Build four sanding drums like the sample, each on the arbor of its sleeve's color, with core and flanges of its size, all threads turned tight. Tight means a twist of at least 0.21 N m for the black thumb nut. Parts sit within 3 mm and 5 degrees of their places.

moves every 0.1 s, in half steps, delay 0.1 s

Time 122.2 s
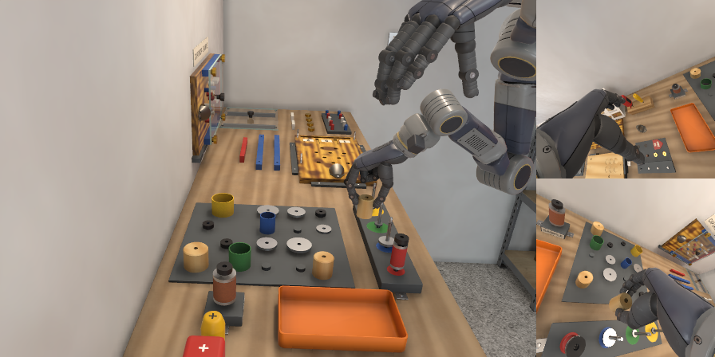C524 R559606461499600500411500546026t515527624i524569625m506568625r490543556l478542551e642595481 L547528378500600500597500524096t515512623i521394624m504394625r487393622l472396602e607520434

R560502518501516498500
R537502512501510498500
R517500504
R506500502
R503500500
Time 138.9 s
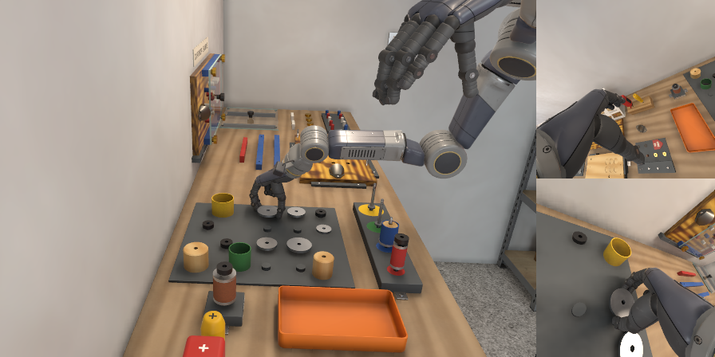C524 R504639508500600501419500559052t515512625i523579625m507580626r490540566l479539559e605590492 L547528378500600500597500524096t515512623i521394624m504394625r487393622l472396602e607520434

Rr500500497l500500497
Rt500507500i500497500m500496500
R501496498t500507500i500496500r500500497l501500497
R503490497m500495499r500500497
R503480497r500500497l500501498
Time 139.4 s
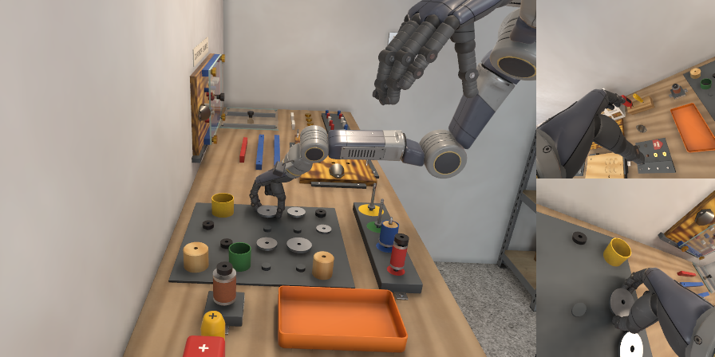C524 R504639508500600501419500559050t515513625i524578626m507579626r490540562l479539556e605590492 L547528378500600500597500524096t515512623i521394624m504394625r487393622l472396602e607520434

R503464500
R503446500
R513422500500502500500r500501498l500501499
R527408499500506500500
R552418499500506500500
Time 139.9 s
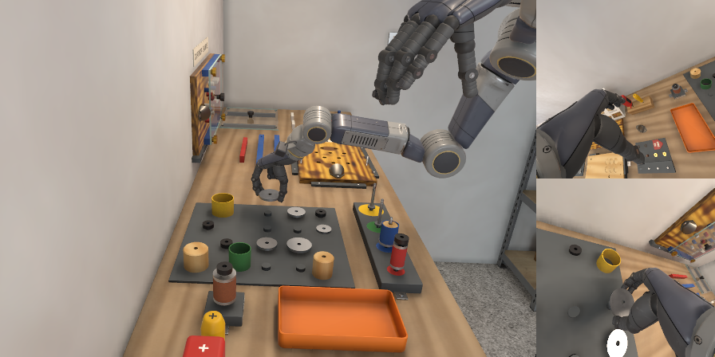C524 R506625508500600501420499560050t515513625i524578626m507578625r490541559l478541554e605590492 L547528378500600500597500524096t515512623i521394624m504394625r487393622l472396602e607520434

R577440501500508500500t501507499m500497499r499501499
R594466502498508499500
R604486502498508499500
R607496502501508498500
R607500502501506498500
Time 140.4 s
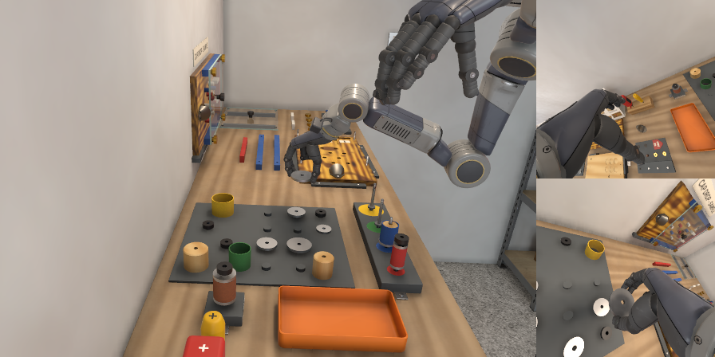C524 R528613509499600500425499566050t515513624i524578626m507579625r490541558l478541553e618594488 L547528378500600500597500524096t515512623i521394624m504394625r487393622l472396602e607520434

R607502502500506500500
R607502502498508499500
R607500502500508497500
R604500502501508498500
R594500502500506500500e581476445
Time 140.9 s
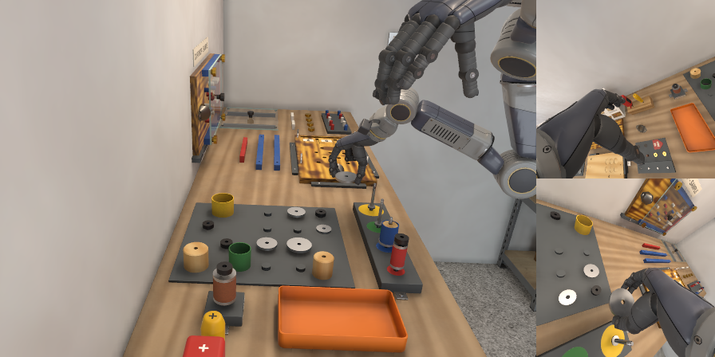C524 R557614510500600500429500571050t515513624i524578626m507579625r490541558l478541553e643595476 L547528378500600500597500524096t515512623i521394624m504394625r487393622l472396602e607520434

R581500502500506500500
R558500498
R537500499501502498500
R518500500
hold
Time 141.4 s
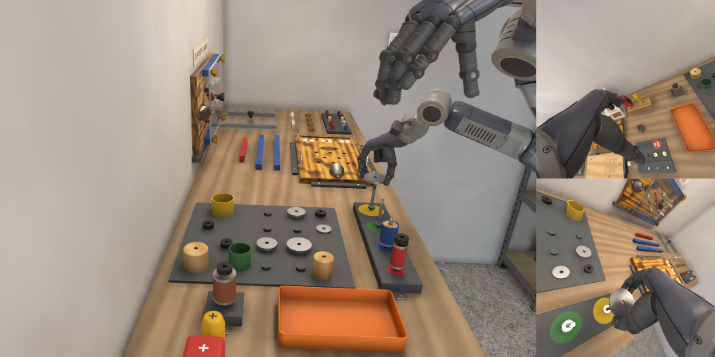C524 R573614510500600501432499573050t515513624i524578626m507579625r490541558l478541553e660588465 L547528378500600500597500524096t515512623i521394624m504394625r487393622l472396602e606520434

hold
hold
R503506503495500503500
R505514504492500506500
R505516504495500506500
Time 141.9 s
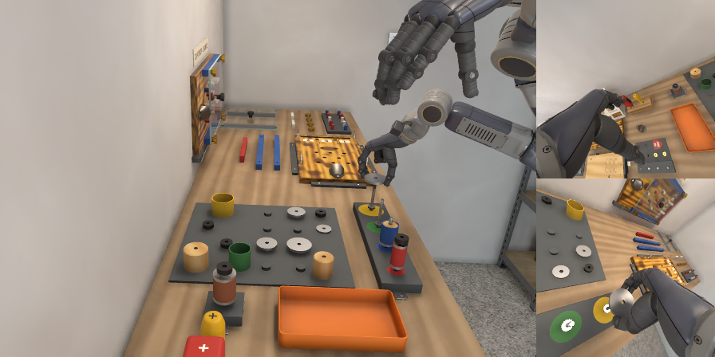C524 R573615511498600498432500573050t515513624i524578626m507579625r490541558l478541553e661588464 L547528378500600500597500524096t515512623i521394624m504394625r487393622l472396602e606520434

R503514500
R501514498
R501516498
R503528500
R504542498
